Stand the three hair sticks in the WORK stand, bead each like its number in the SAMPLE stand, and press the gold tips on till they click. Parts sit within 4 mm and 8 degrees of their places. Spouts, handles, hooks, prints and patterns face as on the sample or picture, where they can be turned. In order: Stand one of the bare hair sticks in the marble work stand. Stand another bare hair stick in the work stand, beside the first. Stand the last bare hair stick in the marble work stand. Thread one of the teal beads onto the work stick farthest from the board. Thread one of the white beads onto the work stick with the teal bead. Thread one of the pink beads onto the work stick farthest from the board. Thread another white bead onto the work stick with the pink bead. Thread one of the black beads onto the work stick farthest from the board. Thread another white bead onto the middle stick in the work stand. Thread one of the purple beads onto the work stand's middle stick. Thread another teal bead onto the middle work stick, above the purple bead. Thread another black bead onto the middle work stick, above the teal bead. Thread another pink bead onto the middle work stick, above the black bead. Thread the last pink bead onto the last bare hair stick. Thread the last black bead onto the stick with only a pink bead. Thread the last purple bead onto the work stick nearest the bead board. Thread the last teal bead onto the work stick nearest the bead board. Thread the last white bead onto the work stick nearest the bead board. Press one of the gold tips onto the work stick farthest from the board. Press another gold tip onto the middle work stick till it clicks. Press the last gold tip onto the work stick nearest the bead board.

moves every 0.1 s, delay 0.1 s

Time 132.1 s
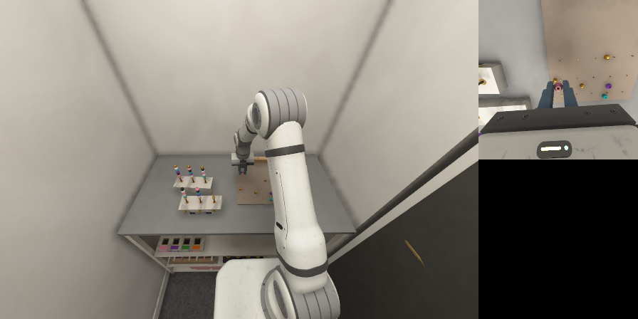C543 R500660396500600501600500504017e519537331

R467474469
R467474468
R467475468
R467476468
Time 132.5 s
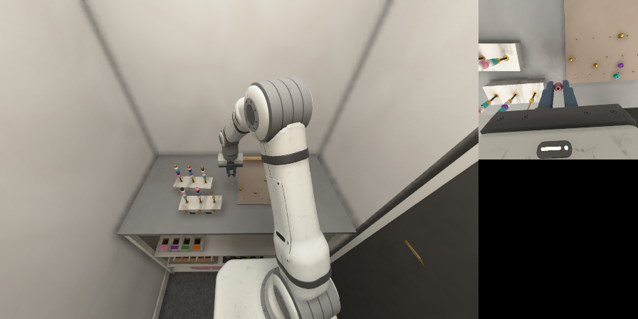C543 R486649382500600501600500504017e515530318

R467477468
R467480468
R468485469
R475494476
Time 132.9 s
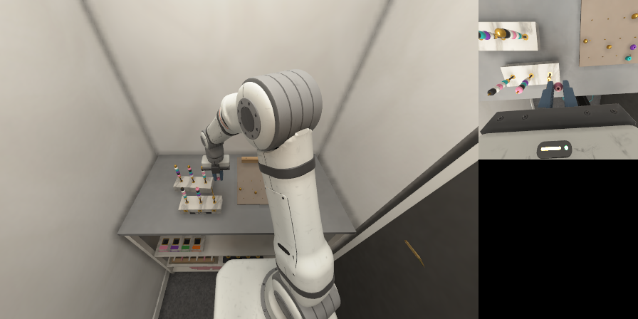C543 R472641369500600500600500504017e512525307

R484502485
R493504493
hold
hold
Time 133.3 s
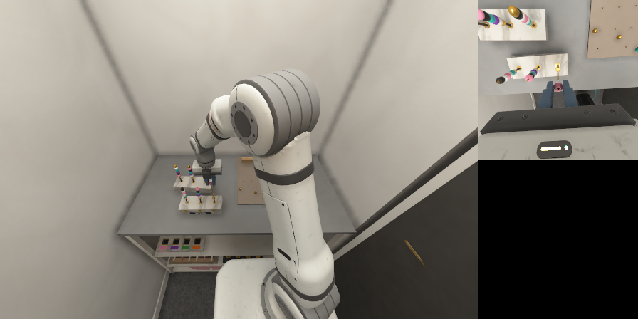C543 R468641364500600500600500504017e511525305

hold
R500507501
R500514501
R500514500
R500510500
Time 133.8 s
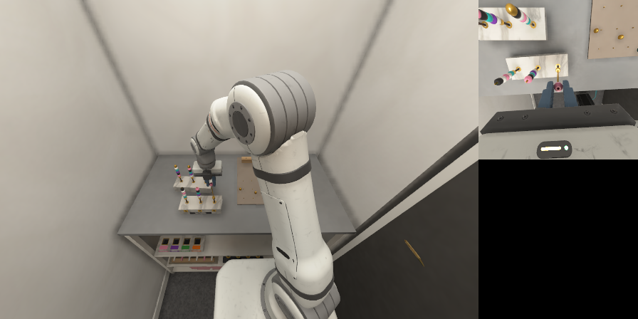C543 R468645365500600500600500504017e509526308

R500508500
R500509500
R500516500
R500523500
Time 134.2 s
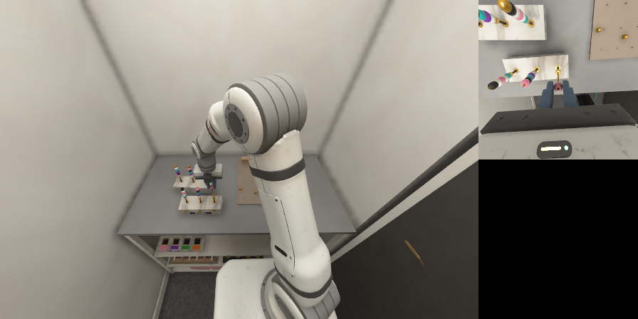C543 R468649365500600500600500504017e507528310

R500529500
R500531500
R500529499
R500524499
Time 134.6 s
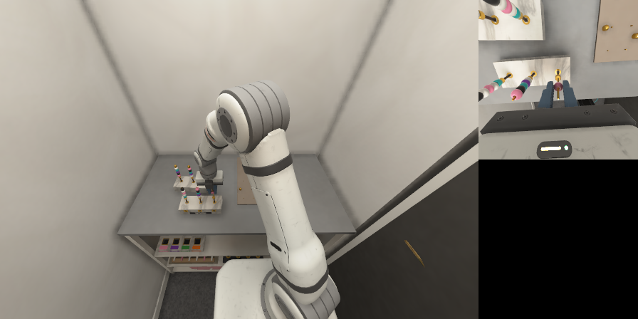C543 R468661365500600500600500504017e503533316

R500514500
hold
hold
hold
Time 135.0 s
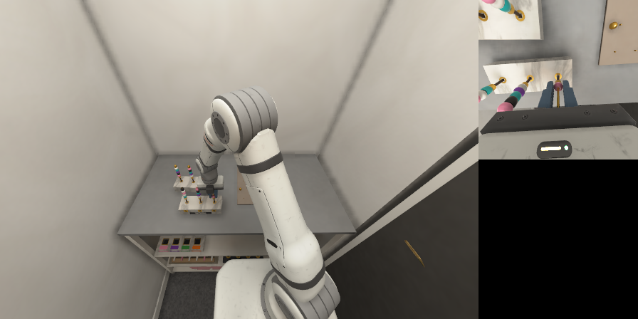C543 R468666365500600500600500504017e501535318

hold
R500500500500500500508
hold
hold
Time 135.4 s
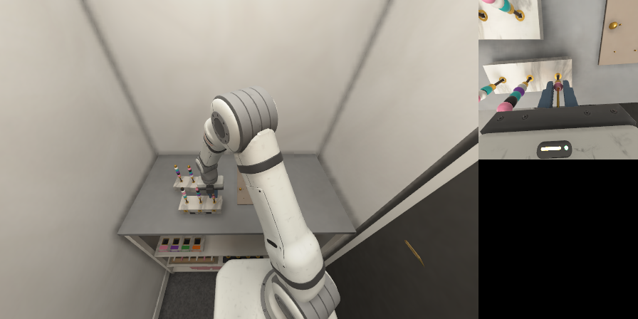C543 R468667365500600500600500504025e501535318

hold
R500497500
R500486500
R500473500
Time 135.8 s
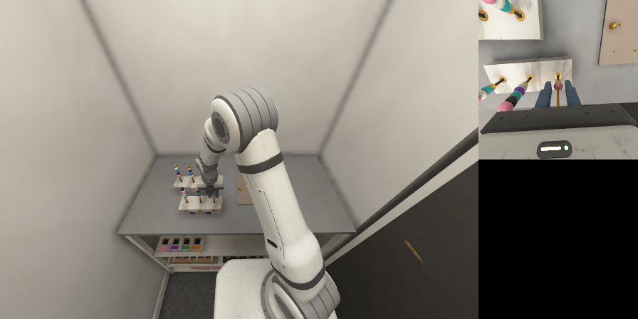C543 R468664365500600500600500504025e502534317

R500462499
R501457500
R507459507
R516467516
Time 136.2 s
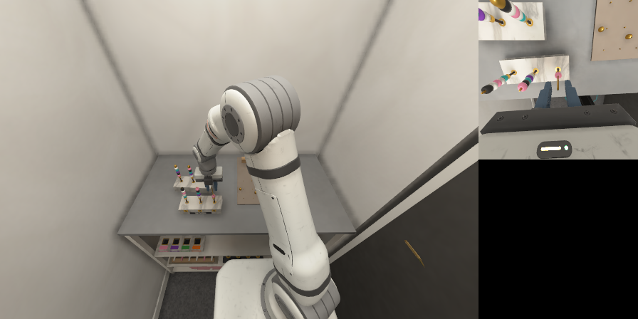C543 R469647366500600500600500504025e509527309

R527483527
R535498534
R538508538500501500500
R538512538
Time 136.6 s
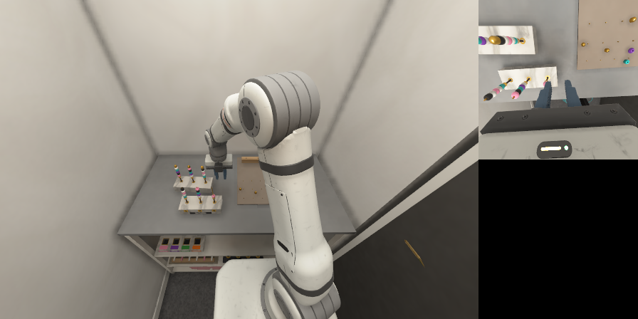C543 R482644379500600500600500503025e515528314

R538513538
R538513538
R538514538
R538514537
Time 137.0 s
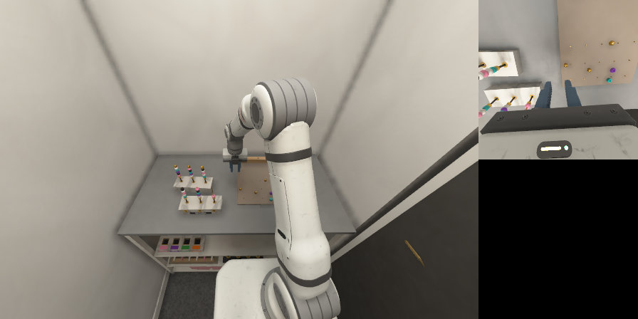C543 R498650395499600500600501503025e520534326

R538514537
R538514537
R538515537
R538514537
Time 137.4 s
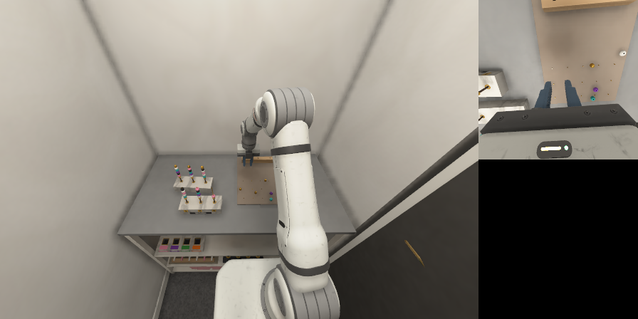C543 R514656411499600500600501503025e526542338

R538514537
R538514537500501499500
R538514537
R538514537
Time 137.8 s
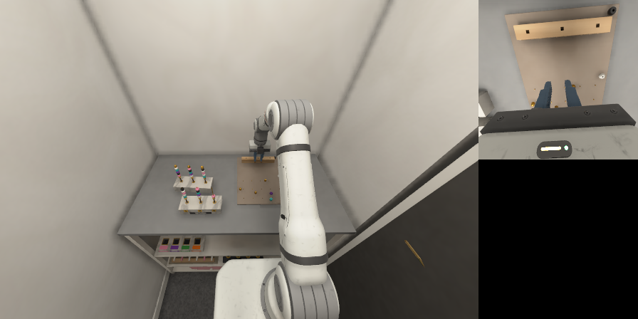C543 R530662427500600499600500502025e534554349

R538514537
R537514537
R537514537
R537514537
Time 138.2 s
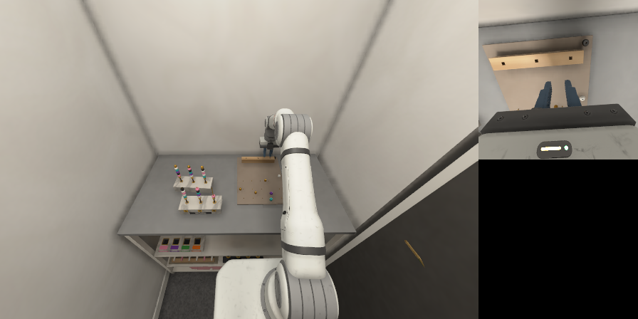C543 R546668443500600499600500502025e542571359

R535515534
R530517530
R520518520
R511518511
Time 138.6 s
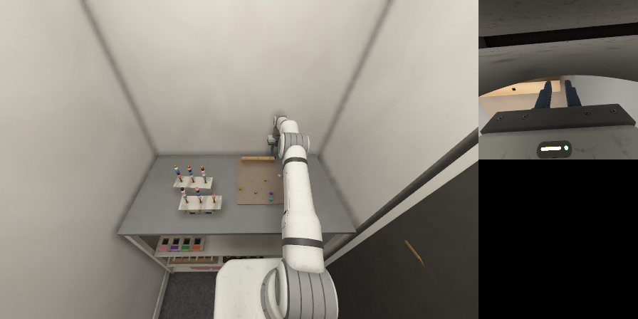C543 R558676455500600499600500502025e548593366

R504510504
R501503501
hold
hold
R500507500
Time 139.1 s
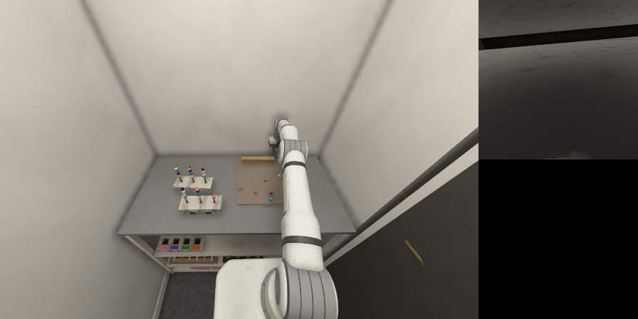C543 R559678457500600500600500502025e549597367

R500514499
R500518499
R500517500
R500514500
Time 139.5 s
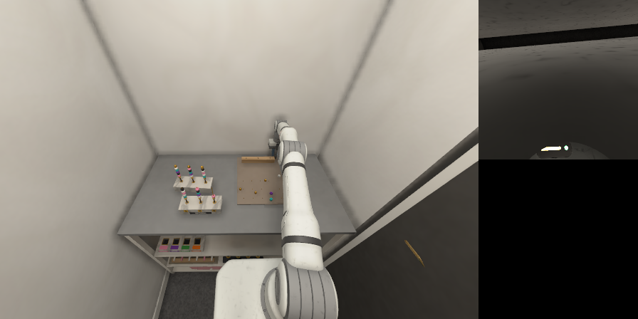C543 R559684457500600500600500502025e549601368

R500510500
hold
hold
R500499500500501500489
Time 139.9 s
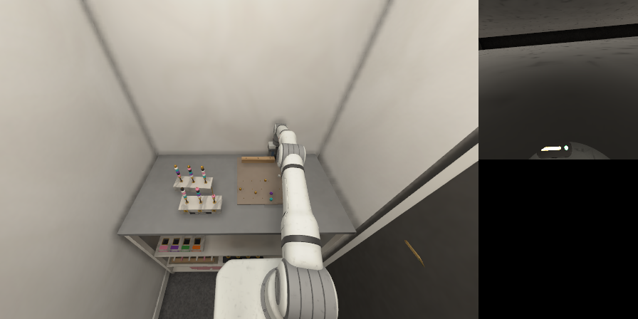C543 R559688457500600500600500502025e549602368

hold
hold
hold
R500500499501500500497
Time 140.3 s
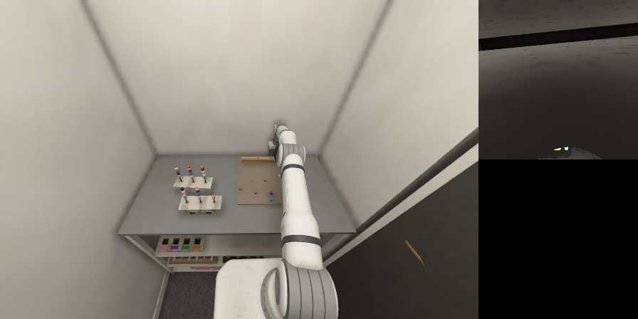C543 R559688457500600500600500501015e549603368

hold
hold
R500500500499500500496
R500500500499500500509
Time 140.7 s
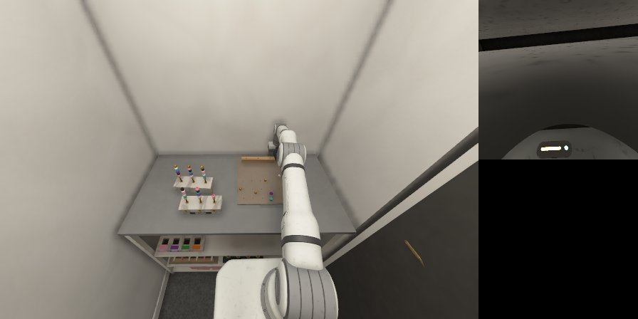C543 R559688457500600500600500501014e549602368

hold
hold
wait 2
R500486500
R500471500
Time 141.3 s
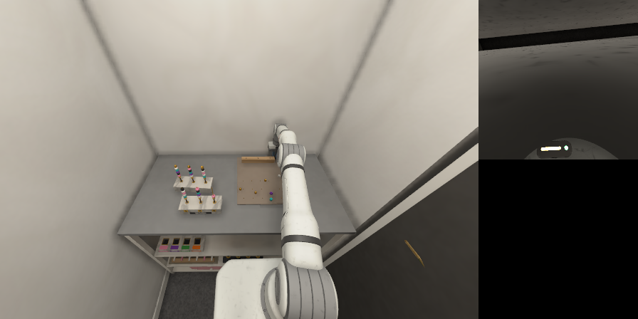C543 R559688456500600499600500501014e549601368

R498459498
R494458494
R483464484
R472473472500499500500
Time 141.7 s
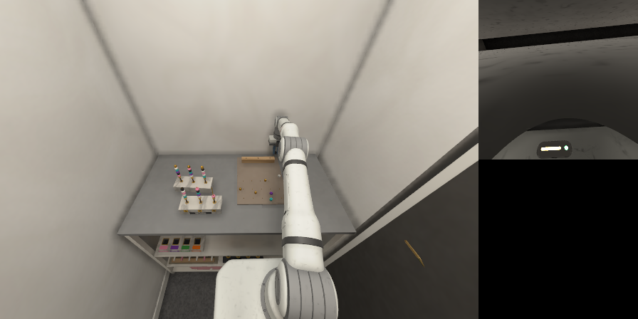C543 R557671455500600500600500501014e547585365

R465480464
R463485462
R462488461
R461488461
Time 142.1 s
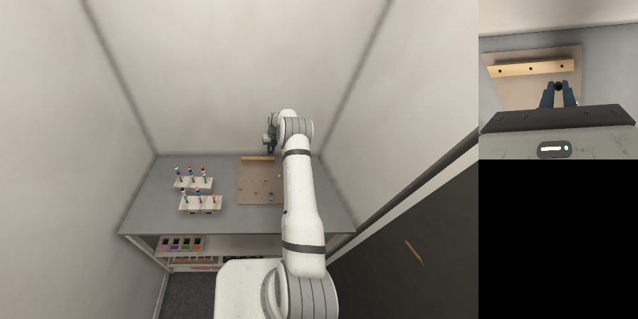C543 R543664440500600500600500502014e539562355

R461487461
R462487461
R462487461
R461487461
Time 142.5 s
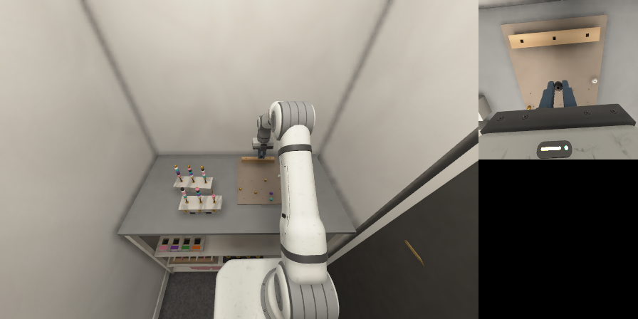C543 R527658423501600500600499502014e531548344

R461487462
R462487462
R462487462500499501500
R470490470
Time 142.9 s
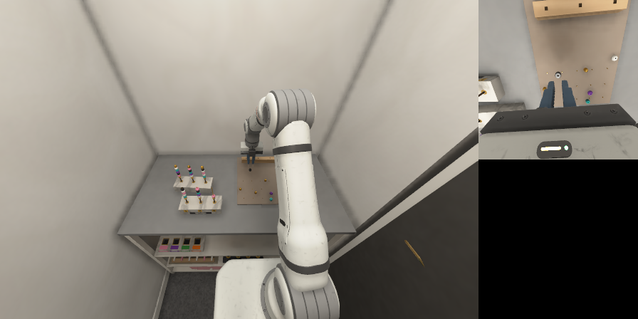C543 R510653407501600500600499502013e524538332

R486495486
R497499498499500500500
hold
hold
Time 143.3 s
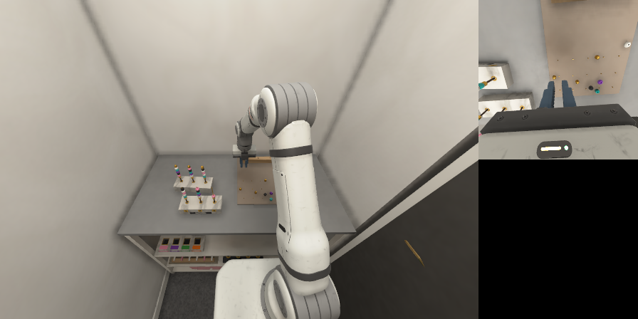C543 R504651401500600500600500503013e522536329

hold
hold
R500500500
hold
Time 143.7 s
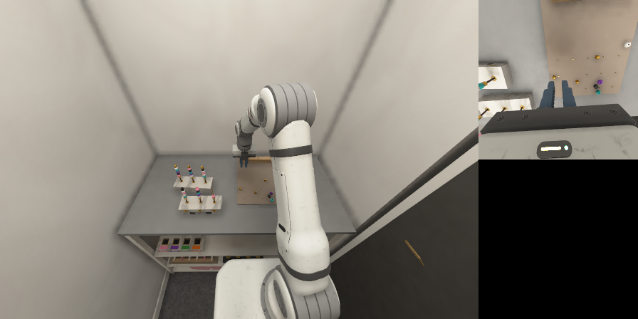C543 R505651401500600500600500503013e522536329

hold
R510506495500504500513
R522512490500508500500
R533518485500512500500
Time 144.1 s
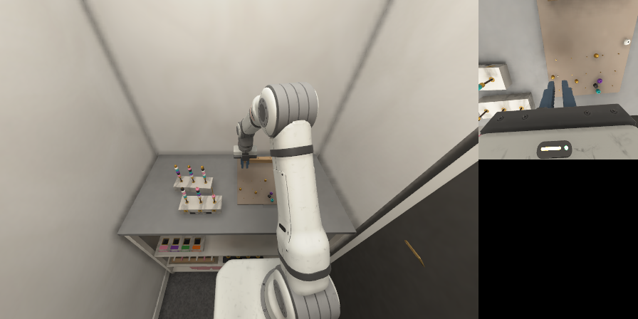C543 R509654399500600500600500497013e524535329

R538521482500514500500
R541523481500515500500
R541523481500516500500
R541524480500516500500
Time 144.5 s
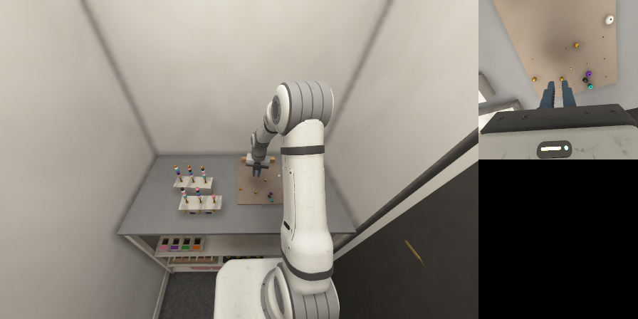C543 R526663392500600500597500476022e531535330

R540524481500515500500
R536523483500513500500
R529523486500511500500
R518521491500506499500
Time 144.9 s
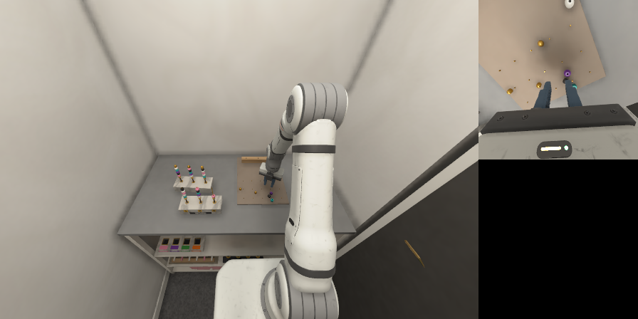C543 R541673385499600500590501457026e539537333

R509518496
R504511499
R501504499500500500500
hold
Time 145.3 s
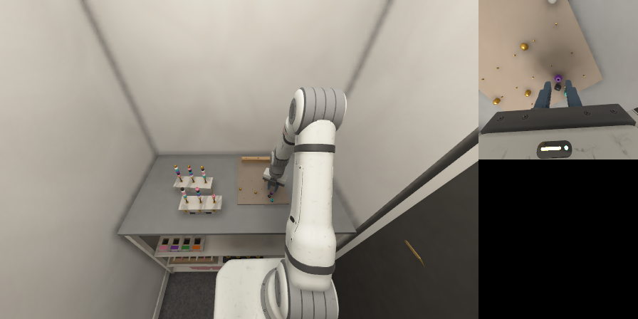C543 R543678384500600500590500455026e541540336

hold
hold
hold
R500507500
R501515501
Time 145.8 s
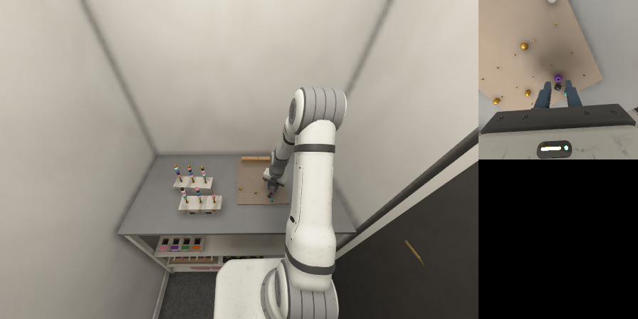C543 R543678384500600500590500455026e541540337

R501519501
R500517501
R500513500
R500509500
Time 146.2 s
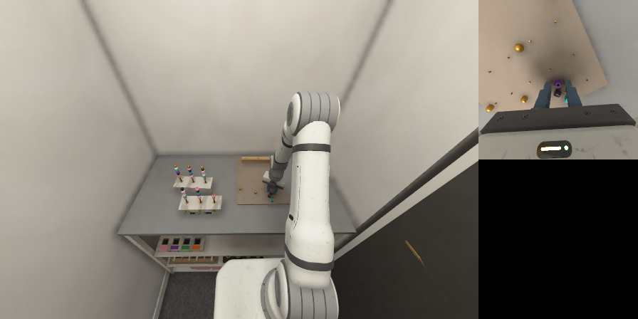C543 R543686384500600500590500455026e541545341

R500505500
R500502500
hold
R500499500500500500490
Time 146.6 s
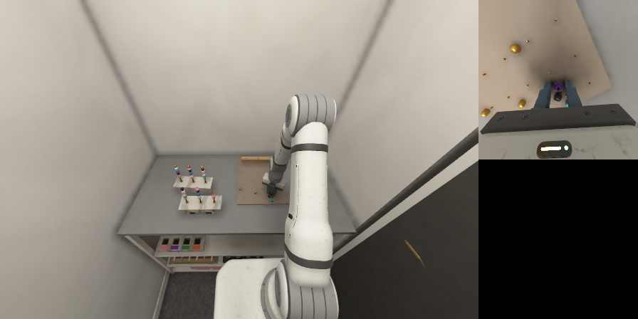C543 R543688384500600500590500455026e541546342

hold
hold
hold
hold
hold
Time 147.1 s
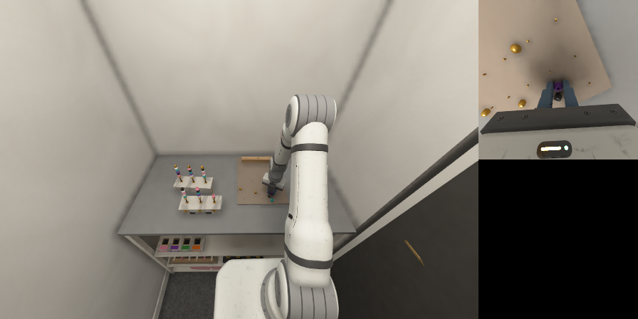C543 R543688384500600500590500455018e541546342

R502493500500498500500
R505487500500495500500
R509489500500489500500
R512496500500484500500
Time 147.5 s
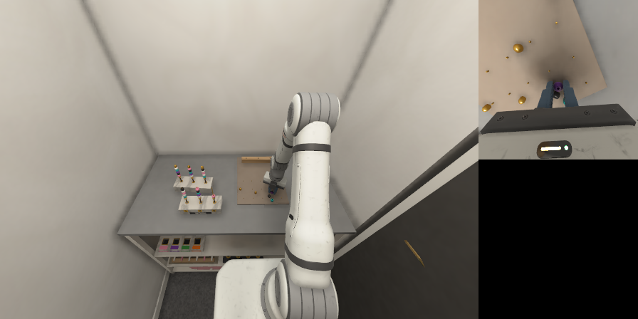C543 R545684384500600500593500463018e542544340

R514500501500481500500
R514500501500481500500
R513502501500483500500
R512504501500485499500
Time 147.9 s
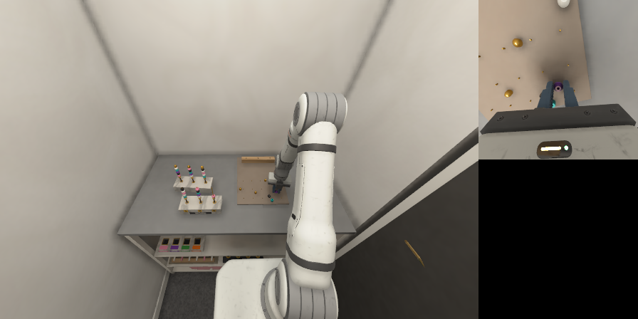C543 R551684385500600500599500489018e546544340

R507508500500491499500
R503510500500497500508
R501507500
R500502500
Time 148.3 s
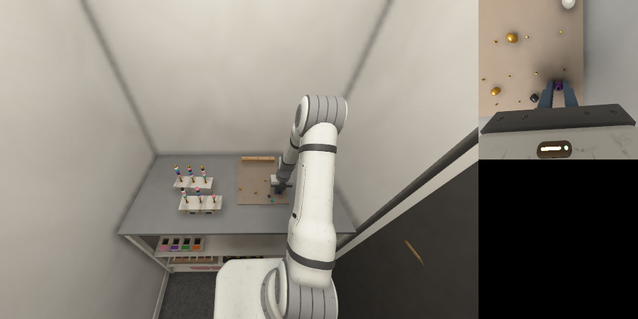C543 R553688385500600500600500497020e547547342

hold
hold
hold
R500488500
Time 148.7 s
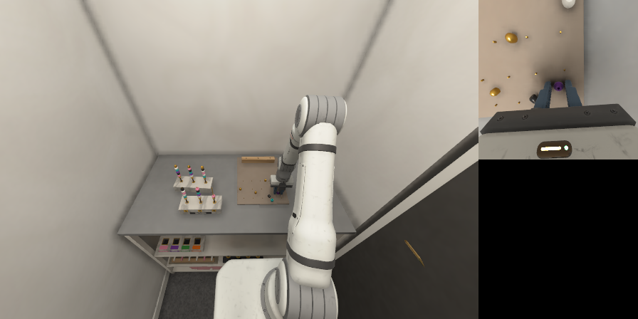C543 R553688385500600500600500497026e547547342

R499478499500499500500
R495479496497496500497
R490489493492494499500
R488498492488491499500
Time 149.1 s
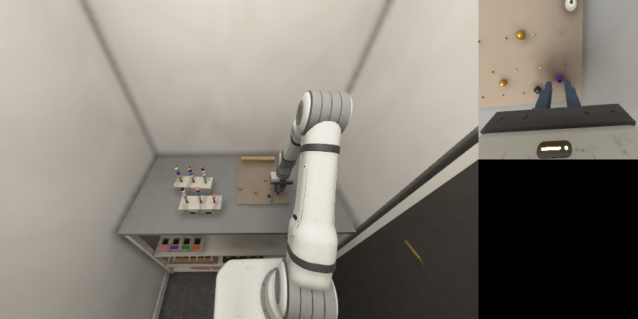C543 R551680383501600495600499502023e545542338

R487502491487489499500
R488503489486488499500
R488502490485489498500
R490501491485489497500
